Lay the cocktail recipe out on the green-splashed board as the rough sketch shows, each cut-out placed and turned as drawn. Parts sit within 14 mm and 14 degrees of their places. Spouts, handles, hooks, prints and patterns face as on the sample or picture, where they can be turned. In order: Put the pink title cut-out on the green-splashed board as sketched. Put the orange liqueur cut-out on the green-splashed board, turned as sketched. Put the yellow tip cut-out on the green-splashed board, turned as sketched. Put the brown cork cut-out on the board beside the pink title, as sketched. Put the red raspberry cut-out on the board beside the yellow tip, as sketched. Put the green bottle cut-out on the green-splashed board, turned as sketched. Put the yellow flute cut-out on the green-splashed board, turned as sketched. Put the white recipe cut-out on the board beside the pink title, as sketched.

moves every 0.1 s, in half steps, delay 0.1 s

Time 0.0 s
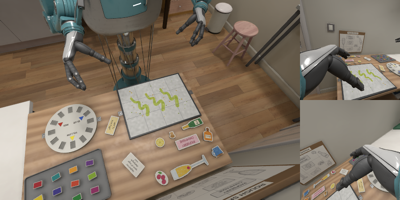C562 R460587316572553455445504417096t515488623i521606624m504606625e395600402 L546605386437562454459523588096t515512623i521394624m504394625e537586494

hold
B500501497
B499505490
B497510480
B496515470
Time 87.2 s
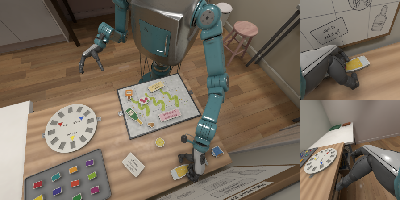C562 R425646369510559420401510495096t515488623i521606624m504606625e453663464 L543669247451585480462499592029t516487610i517429606m506457574e592640343

hold
hold
hold
hold
hold
hold
hold
hold
hold
hold
hold
hold
Li495461502
hold
hold
hold
hold
R502502491
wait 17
Li496461503
hold
hold
hold
hold
hold
hold
hold
hold
hold
hold
hold
hold
hold
hold
hold
hold
L507530488t500499499i497463502
L504514501t500498498
L502496514
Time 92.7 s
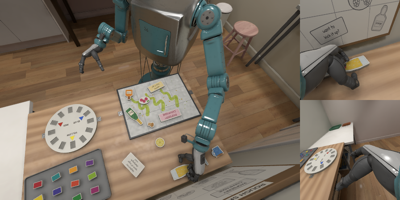C562 R425646369510559420401510495096t515488623i521606624m504606625e453663464 L543669248451585481462499592029t516486609i517427606m506457574e592640343

L505492514507496498500i497468501
L509492512504486498500
L511488506503478500500i498489497
L514484505503472500500i499500499
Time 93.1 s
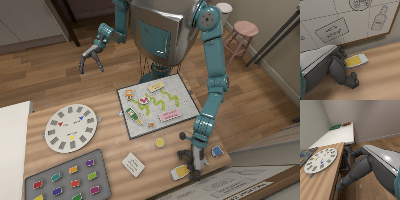C562 R425647368510559420401509495096t515488623i521606624m504606625e453663464 L543668251453586480455497589043t516485608i514397609m506457574e593641345

L512490504501470498500i500507500
L508496503501470498500i501516501
L509500502501470498500i502520500
L511500499500470500500i502517500e481502495
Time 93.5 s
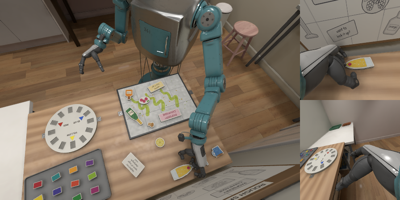C562 R425646368510559420401509495096t515488623i521606624m504606625e453663464 L546666252459586470437496577038t516485608i514407609m506457574e590643345

L512502497500470500500
L512502497500470500500i501505500
L510502497501474498500
L505500496500482500500
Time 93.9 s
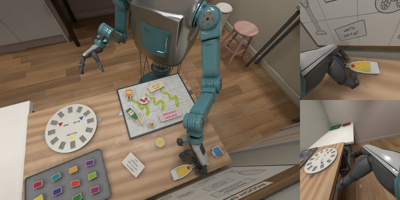C562 R425647368510559420401509495096t515488623i521606624m504606625e453663464 L549666251466586462421496561031t516485608i516421609m506457574e585643345

L504502498500490500500
hold
hold
hold
L501510498498500496500
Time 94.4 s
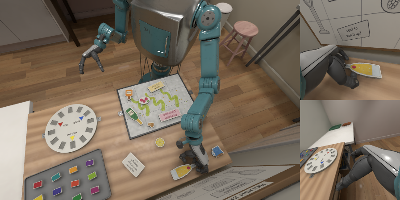C562 R425647368510559420401509495096t515488623i521606624m504606625e453663464 L550666250469586460417496556031t516485608i516421609m506457574e582643344

L504518498496498495500
L504522498
L501520498
L500516500
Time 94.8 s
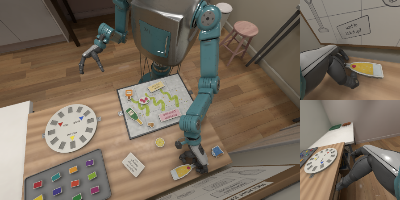C562 R425647368510559420401509495096t515488623i521606624m504606625e453663464 L551669250471586458417499555031t516485608i516421609m506457574e582644345

hold
L499504504
L498504509
L496502515
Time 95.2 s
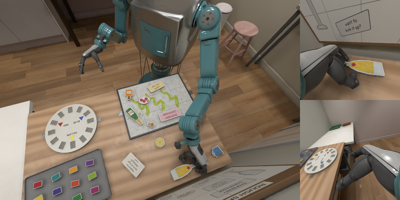C562 R425647368510559420401509495096t515488623i521606624m504606625e453663464 L551671250471586458417499555031t516485608i516421609m506456574e582645345

L492504519
L489504524
L487504530m500500501
L484502531i499500499
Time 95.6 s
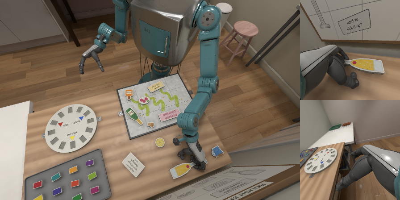C562 R425647368510559420401509495096t515488623i521606624m504606625e453663464 L549671254472586458417500555031t516485608i516421609m506456574e583646347

L484502531
L485504526
L486502522m500500499
L489504514e502502504
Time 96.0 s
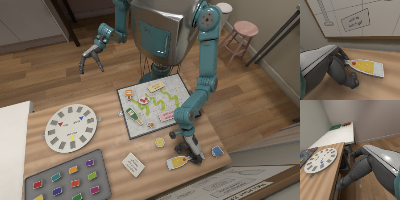C562 R425647368510559420401509495096t515488623i521606624m504606625e453663464 L546671260472586458417500555031t516485608i516421608m506456575e583649350

L494500508t499502502i499499502
L499488502i499499503
L501474496
L499464489500502500500i500500501
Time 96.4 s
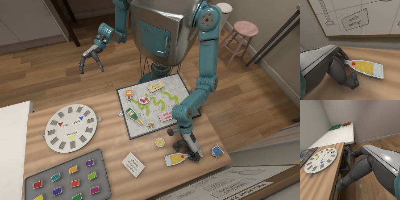C562 R425647368510559420401509495096t515488623i521606624m504606625e453663464 L545670262471586458417499555033t515486609i515420610m506456574e583649351

L497466485500508500500
L496474476500512500500
L495486471500514500500
L495494474500512500500
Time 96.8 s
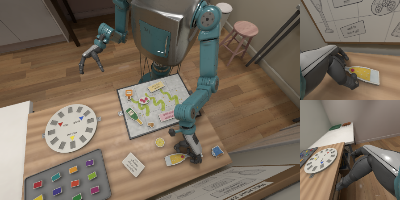C562 R425647368510559420401509495096t515488623i521606624m504606625e453663464 L544663259469586460420499559034t515487610i515420611m506456574e582646347

L498500480
hold
L498500499499502502500
hold
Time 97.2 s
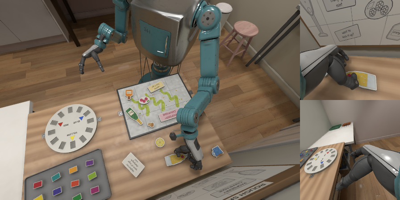C562 R425647368510559420401509495096t515488623i521606624m504606625e453663464 L543662255467586462423499564034t515487610i515420611m506456574e582644345

hold
L499500502500508500500
L496500502500516500500
L495500504498524499500
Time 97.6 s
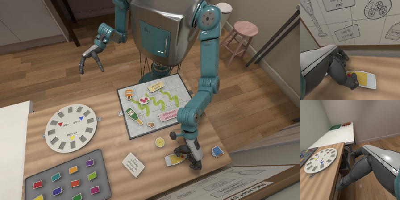C562 R425647368510559420401509495096t515488623i521606624m504606625e453663464 L543663255466586462425499566034t515487610i515420611m506456574e583644345

L494500505498530499500e538492504
L494502505500534500500
L494504505502534501500
L494508505500532500500
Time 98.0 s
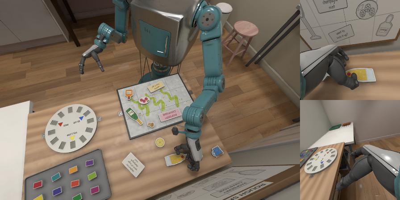C562 R425647368510559420401509495096t515488623i521606624m504606625e453663464 L541663256459586470440500580034t515487610i515420611m506456574e590643346

L494508505500532500500
L494512505500532500500
L494514505500532500500
L494514505500526500500
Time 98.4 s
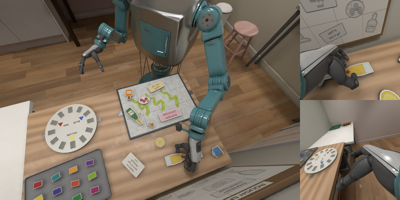C562 R425647368510559420401509495096t515488623i521606624m504606625e453663464 L540665258453586481461500592034t515487610i515420611m506456574e596641347

L495514504500518500500
L496518502500510500500
L500524500t501497497i501502496
L500522500t501495497i501505497
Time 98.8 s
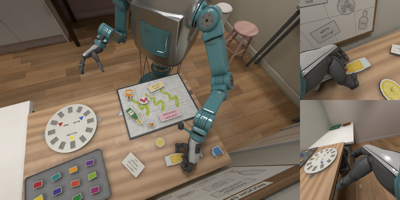C562 R425647368510559420401509495096t515488623i521606624m504606625e453663464 L539668259451586488475500597034t515487610i515420611m506456574e598640347

L498514499t501495497
L498508499t501496499i501504500
L500504500t501495500i501505500
L500506500i501505500
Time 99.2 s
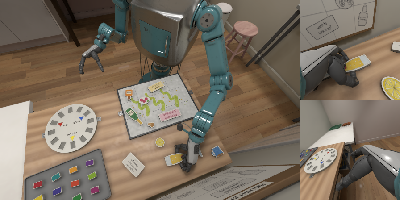C562 R425647368510559420401509495096t515488623i521606624m504606625e453663464 L538671259451586488475500597026t516482606i516425608m506456574e598641348

L500506500502500501500t500501500i500505500
Lt500501499i500501499
Lt500498499i500502499m500500499
L499498502t500494499i500504498m500500497
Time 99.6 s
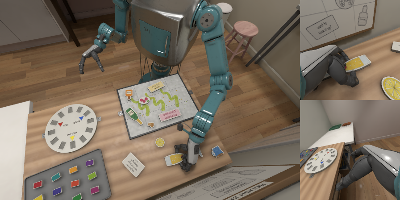C562 R425647368510559420401509495096t515488623i521606624m504606625e453663464 L538671258451586488475500597024t516482607i517429608m506456573e598641348

L499486502m500500497
L500474500i501505498m500500497
L501466498t501498499i501503499m500500497
L500460500m500500497
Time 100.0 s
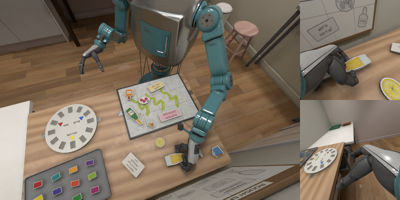C562 R425647368510559420401509495096t515488623i521606624m504606625e453663464 L538669259451586488475499597022t516480606i517429607m506456570e598641348

L500456500m500500497
L500458500
L500464500t499499500
L500480500
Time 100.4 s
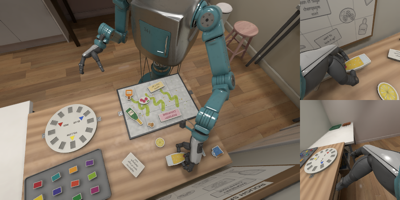C562 R425647368510559420401509495096t515488623i521606624m504606625e453663464 L538660259451586488475499597022t517479606i517428607m506456567e598638345

hold
hold
hold
hold
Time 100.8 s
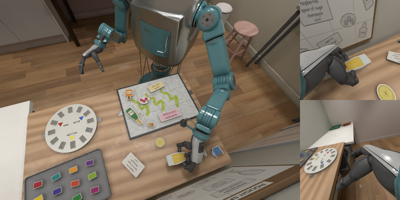C562 R425647368510559420401509495096t515488623i521606624m504606625e453663464 L538657259451586488475499597022t516479607i517428607m506456566e599637345

B500499502
B501494508
B503488517
B505482525
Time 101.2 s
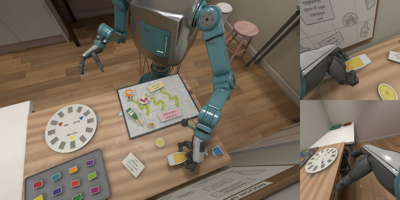C562 R425647367511559420401509493096t515488623i521606624m504606625e452663464 L540657259451586487474499596022t516479607i517428607m506456566e599637346

B507476533
B508470541
B510465548
B512461554
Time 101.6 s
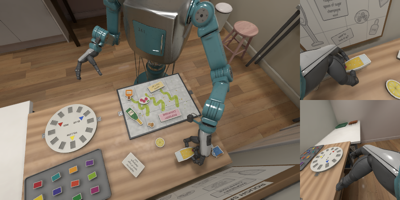C562 R423647358520559422402509482096t515488623i521606624m504606625e440663458 L549657265453586482463499593022t516479607i517428607m506456566e598637356

B513457560
B514453566
B515450570
B516448574
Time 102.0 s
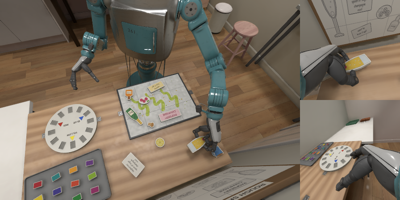C562 R422647344535559427407509463096t515488623i521606624m504606625e420663446 L564657277457586473446499584022t516479607i517428607m506456566e594637375

B518446577
B518444578
B518444579
Lt500498499 B518444579
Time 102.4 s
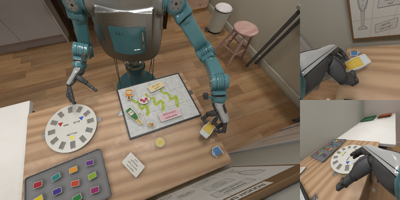C562 R424647326551559438419509442096t515488623i521606624m504606625e399663425 L578657295465586463427499569022t516479607i517428607m506456566e585637397

Lt500499499i500503500 B518444578
Lt500498499 B517446577
Li500504499 B516448574
Lm500500499 B516450570
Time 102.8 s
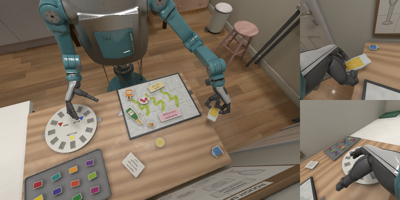C562 R431647309565559452435510424096t515488623i521606624m504606625e382663399 L588657316475586456413499549022t516479607i517428608m506456566e569638417

B515453565
B513457560
Lt500497499 B511461555
L502500501t500499499i500503499 B510466548
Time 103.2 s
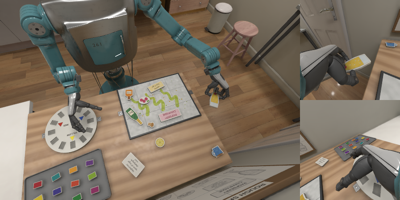C562 R440647297573559466452510413096t515488623i521606624m504606625e374663374 L592657335484586452405499531022t516479607i517428608m506456566e553638430

B508471541
Lt500498499i501504499 B506476533
Lt500499499i501503499 B505482525
Lm500500501 B503488516
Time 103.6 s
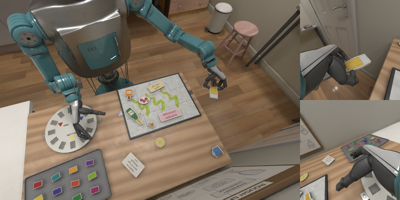C562 R446647290577559475462509408096t515488623i521606624m504606625e371663358 L593657346490586450402499519022t516479606i517428608m506456566e541637437

Li500503499 B501494508
Lt500499500
hold
hold
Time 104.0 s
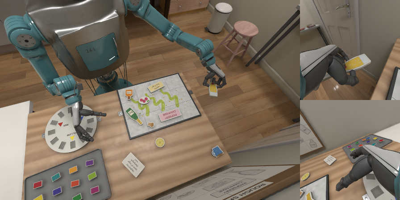C562 R447647289577559477464509407096t515488623i521606624m504606625e371663354 L593657348491586450401499517022t517479606i517428608m506456566e538637438

hold
L496500499500498500500
L479504494500492500500
L460506489500484500500
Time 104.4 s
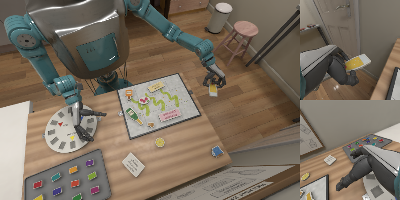C562 R447647289577559476464509407096t515488623i521606624m504606625e371663354 L592657348492586450401499515022t517479607i517428608m506456566e538638438

L437504484500478500500
L419502480500474500500
L409500477500472500500
L406500475500472500500t500498499i501504499
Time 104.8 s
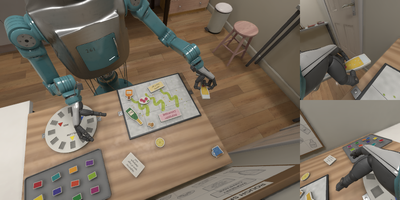C562 R447647289577559476464509407096t515488623i521606624m504606625e371663354 L578658345500586449400499498022t517479607i517428608m506456566e533644435

L408506474500472500500t499497499i501505499m500500499
L413512475502474501500m500499498e458526450
L425520480502474501500t500496499i501506499e460522454
L439524483500476500500t500497499i501505498m500499498e459520461
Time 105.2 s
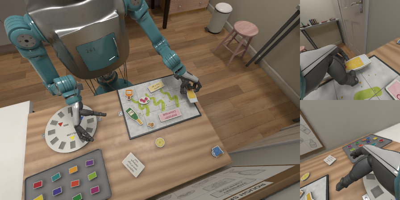C562 R447647289577559476464509407096t515488623i521606624m504606625e371663354 L559660339511586450402499478022t516479606i517428608m506456565e523651425

L457528487500482500500t500499499i500503499e465516473
L473528492500488500500m500501500e475510486
L487528497502494501500m500501502
L496524499
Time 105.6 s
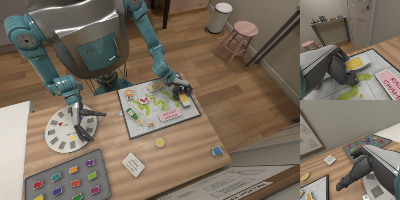C562 R447647289577559476464509407096t515488623i521606624m504606625e371663354 L551666337517586452406499466022t516479606i517428608m506455564e516654419

L500518500m500500502
L500510500500500500500
L500504500
hold
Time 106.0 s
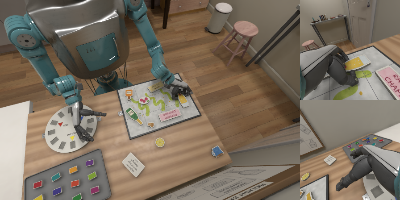C562 R447647289577559476464509407096t515488623i521606624m504606625e371663354 L551668337517586452406500466022t516479606i517428608m506456566e515655419

hold
Lt500498500i501504499
Ri499500500m500493500 Lm500500499
Ri497500500m500467494
Ri495500500m501444473
Ri495500500m502448457
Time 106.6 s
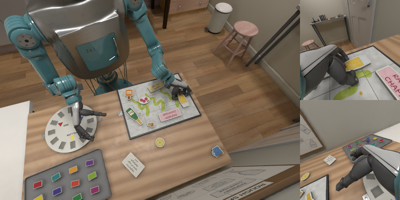C562 R447647289577559476464509407092t515488623i519606624m504585623e371663354 L551669337517586452406499466022t516479606i517428607m506456566e515655419

Rm502471460
hold
Rm500498491
Rm500499494
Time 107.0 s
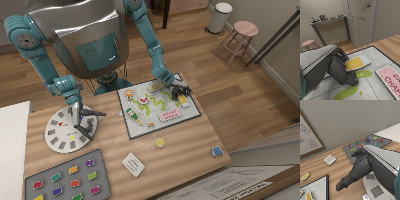C562 R447647289577559476464509407072t515488623i515605624m506544579e371663354 L551669337517586452406499466022t516479606i517428607m506456566e515655419

Rm500500496
R504500501t500503501i500491502 Li500503499m500500499
R520500503504504498500t500509502i500486502e518500486 L500500500t500499500i500501500m500500499
R541500506511510496500t500511501i500490501e538498471 Lt500501500i500499500m500500501
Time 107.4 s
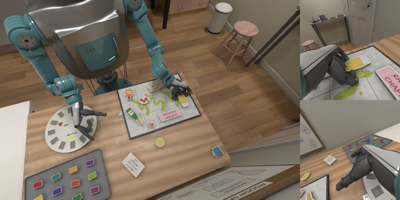C562 R448647290577559476464510407068t515489623i515601625m506544575e371663354 L551669337517586452406499466022t516479606i517428607m506456565e515655419

R561498509515516497500t500511501i500495500e560494458 L501498498t500502500i500499500m500500501
R574496512518518496500i500498500e578488449 Lt499503500i500498500
R584494509521518496500t500508501i500489501m500500498e588480439 L500498500t499503500i500498500
R586494503523518500500t500500499i500498500m501500500e602472447 L500494500t499505502i499494501m500500502
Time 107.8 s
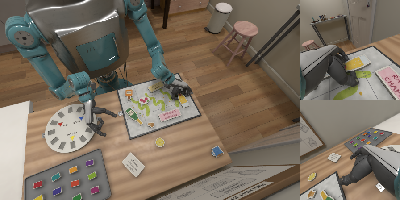C562 R462646292576559474454522414052t515501625i515592626m506544575e383662346 L551668337517586452406499466026t516482607i517426608m506456566e515655419

R586488491522518507500t500502500i500499500e615462463 L500480500m500501505
R581484477520514513500t501514500i501488500m500500499e610448456 L502470501500502500500m500500506
R567486459514508521500t500501500i500501499m499500500e585436439 L505462504500510500500i499499501m500500505
R547492440509506527500t500505500i500496500e560432433 L511460506500520500500t500503504i499497505m500500504
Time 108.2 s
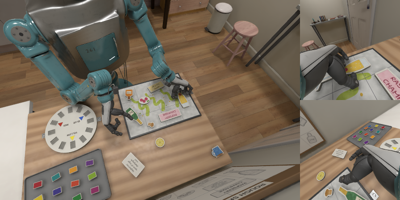C562 R479644288569568475442530424039t516509625i516582626m506544574e406654335 L551664337516586452406499467032t515486609i516421609m506456571e516655418

R529500426504502528500t499493499i499509499m500500501e540438442 L518464509500528500500t500507511i499491514
R516512421498500529500e526450454 L521468512500530500500t500509514i500493514
R506526421494500528500 L522466514500532500500t502507511
R500536422492500524500 L522460514500532500500t501502505i500498503
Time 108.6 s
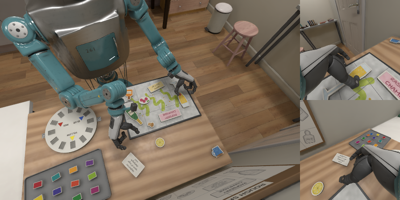C562 R485646273552582475436518426046t515505624i515589625m506544574e416640323 L554656339506586450401499487045t515494621i515412623m506457574e522652423

R495542428488500519500 L520452513500532500500t500499501
R495544435489500514500 L520448510500532500500t499501501
R494540449491500511500 L518454509500528500500t499502500
R495530464492500507500 L512468507500520500500e527478518
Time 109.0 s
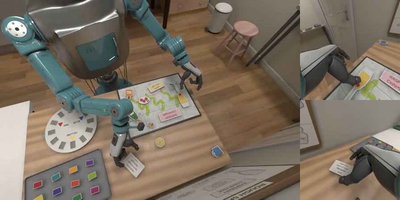C562 R484654258540586469434505425048t515504624i515590625m506544574e417636319 L558646342494586450401500510047t515495624i515410625m506457574e529647429

R498516480495500504500 L506484505499510502500
hold
L500500500500500500500
hold
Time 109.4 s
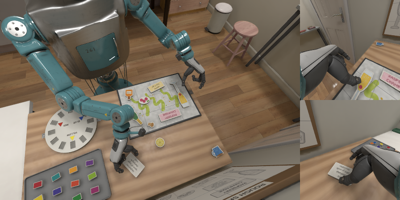C562 R483657254538586467433501425048t515504624i515590625m506544574e417635318 L559643343490586450402499517048t515497624i515410625m506457574e533644431

hold
hold
R497502500
R494502501
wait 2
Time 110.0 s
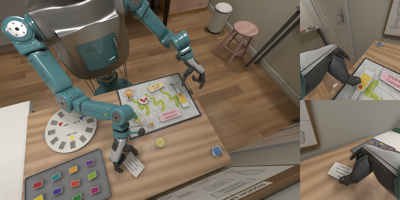C562 R483657254538586467433501425048t515504624i515590625m506544574e416635318 L559643343491586450401499517048t515497624i515410625m506457574e533644431

R501502498
R506512495
R512524491
R513530490
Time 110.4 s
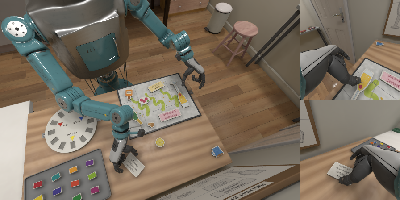C562 R483658254538586467433501425048t515504624i515590625m506544574e417635318 L559643343491586450401499517048t515497624i515410625m506457574e533644431

R512532491
R508528493
R502524497
R500520500
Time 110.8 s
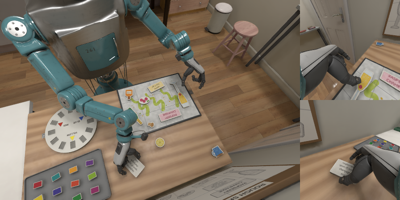C562 R485665252538586467434501425048t515504624i515590625m506544574e419635319 L559643343491586450401499517048t515497624i515410625m506457574e533644431

R500516500
hold
hold
Ri500500499
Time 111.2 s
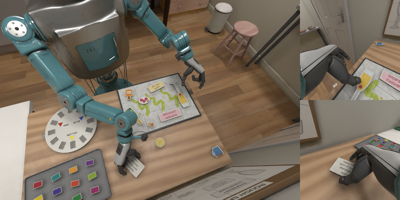C562 R485667252539586466434501425048t515504624i515590625m506544574e419635320 L559643343491586450401499517048t515497624i515410625m506457574e533644431

Rt499500499
Rt500501498i500497496
Rt500505493i500494492
Rt500505493
R502504497t499505493i500496492
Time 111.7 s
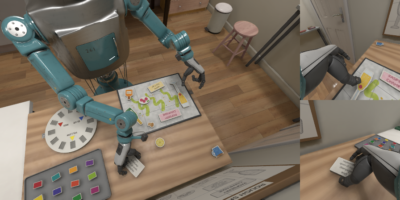C562 R485668252539586467434501425045t516505622i515586621m506544574e419635320 L559643343491586450401499517048t515497624i515410625m506457574e533644431

R505504496t499506491i500496492
R505506496t500506491i500496492e502490494
R504506498t501506492i501495494e499490492
R501506498t500501500i500499501e499492492
